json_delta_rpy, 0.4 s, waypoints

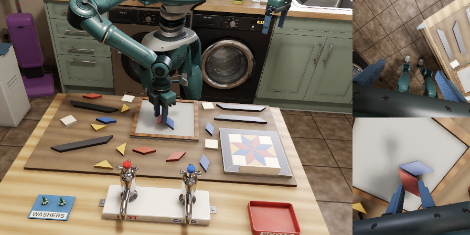R 329 -384 862, 0 0 -100, 100 -3 0, 30. L 416 148 1110, 0 0 -100, 0 -100 0, 110. Base. Camera 981 -984 1546, -54 57 -61, 69 72 5

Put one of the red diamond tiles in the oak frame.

{"right": {"position": {"x": -1.4, "y": 1.4, "z": -2.0}, "rotation": {"roll": 0.1, "pitch": 0.0, "yaw": 0.3}, "grip": 0.24}, "left": {"position": {"x": 0.1, "y": -0.3, "z": -0.1}}, "base": {"forward": 0.1, "left": 0.0, "turn_left": 0.0}}
